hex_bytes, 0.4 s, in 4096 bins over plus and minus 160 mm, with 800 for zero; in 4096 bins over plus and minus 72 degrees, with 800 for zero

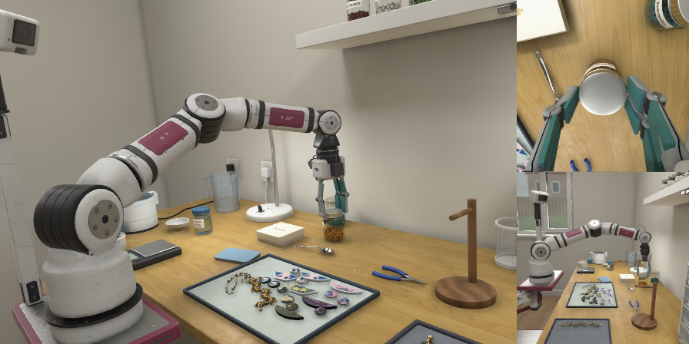R 180 333 1155, 1 100 -1, 88 0 48, 57. Camera 428, -2 18 98, 100 10 0

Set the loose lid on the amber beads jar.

8037FC7F08017FF80E716
